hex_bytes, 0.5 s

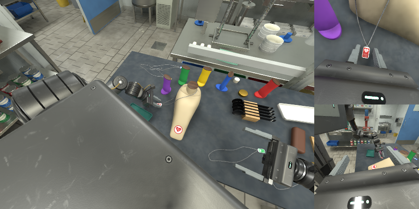R 274 400 87, -89 7 45, 42 -26 87, 110. L 12 685 434, 71 70 1, 1 0 -100, 38. Camera 700, 0 85 53, 100 0 0

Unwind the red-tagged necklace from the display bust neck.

8008007FF7FF8008000007F87FE8097FF80C801FFF
